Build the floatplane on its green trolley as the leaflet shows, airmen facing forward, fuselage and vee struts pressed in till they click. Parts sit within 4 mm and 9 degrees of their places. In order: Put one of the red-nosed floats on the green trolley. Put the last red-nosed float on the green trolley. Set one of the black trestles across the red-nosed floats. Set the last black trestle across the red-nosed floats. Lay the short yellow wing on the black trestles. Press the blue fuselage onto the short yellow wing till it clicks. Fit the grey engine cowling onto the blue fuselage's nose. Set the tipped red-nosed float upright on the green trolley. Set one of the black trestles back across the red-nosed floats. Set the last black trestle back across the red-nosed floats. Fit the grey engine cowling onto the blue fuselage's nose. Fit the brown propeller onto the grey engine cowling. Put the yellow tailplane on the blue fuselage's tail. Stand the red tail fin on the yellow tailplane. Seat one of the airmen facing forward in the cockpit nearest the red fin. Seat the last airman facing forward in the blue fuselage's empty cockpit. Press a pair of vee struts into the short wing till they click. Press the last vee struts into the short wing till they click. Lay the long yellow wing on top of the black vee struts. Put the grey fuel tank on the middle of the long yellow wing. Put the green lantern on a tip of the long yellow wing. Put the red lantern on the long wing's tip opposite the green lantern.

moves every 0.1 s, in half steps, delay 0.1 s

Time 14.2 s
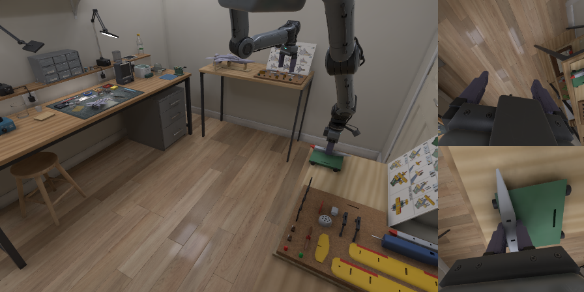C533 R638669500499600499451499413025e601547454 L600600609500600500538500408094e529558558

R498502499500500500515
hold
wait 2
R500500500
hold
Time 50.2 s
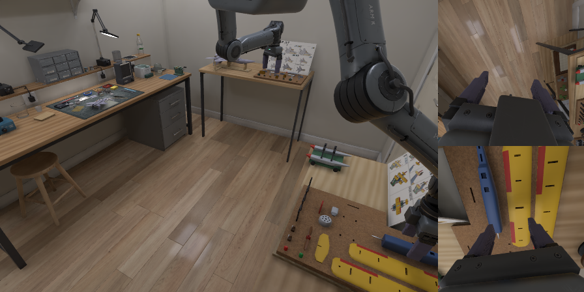C533 R637652355500600501457501410070e574542363 L577600603500600500550500413094e514558543

R501554480498506499500
R501536494
R501520498
R500508500
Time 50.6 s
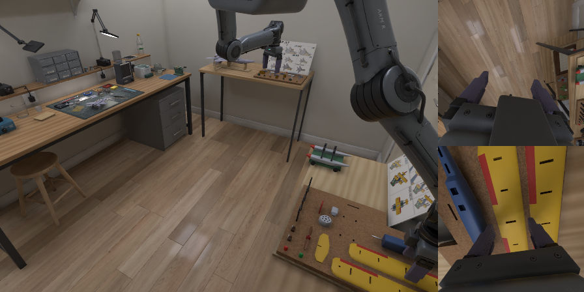C533 R637664349500600501450500413070e584544368 L577599604500600500550500413094e514558543

R500502500
hold
hold
R499514502
R499526502
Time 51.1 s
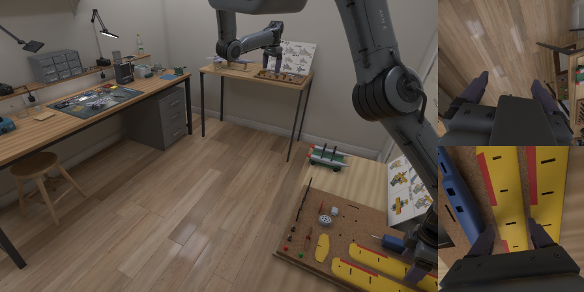C533 R637665349500600500450500413070e585544369 L577600603500600500550500413094e514558543

R501524503
R501516498
R501508498
hold
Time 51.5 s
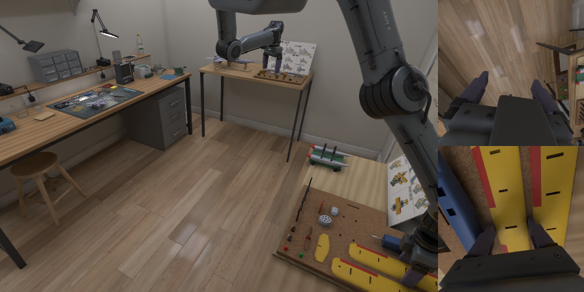C533 R637671349500600500450500413070e592545373 L577600603500600500550500413094e514558543

hold
R500500500500502500460
R500500500500502500460
R500500500500500500460
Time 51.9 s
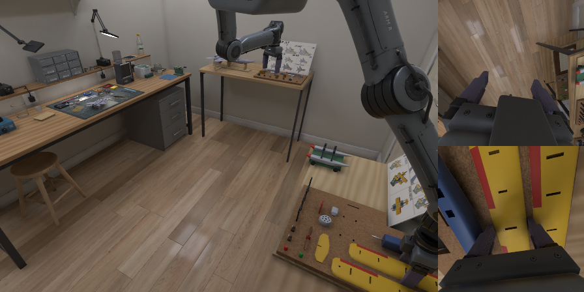C533 R637671349500600500450500414070e592545373 L577600603500600500550500413094e514558543

hold
R500500500500500500460
R500500500500500500490
R500500500500500500490
R500500500500500500490
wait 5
R500482500
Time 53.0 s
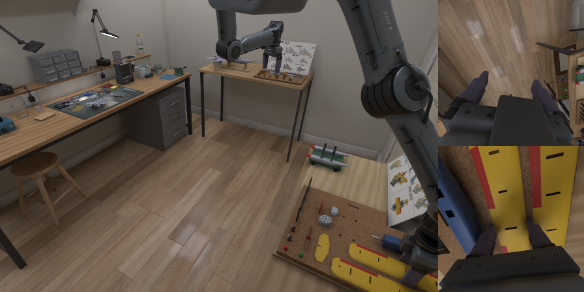C533 R637671349500600500450500414065e592545373 L577600603500600500550500413094e514558543

R501460503
R500438513500504500500
R500424527500508500500e423492466
R496428552502516501500e428502488
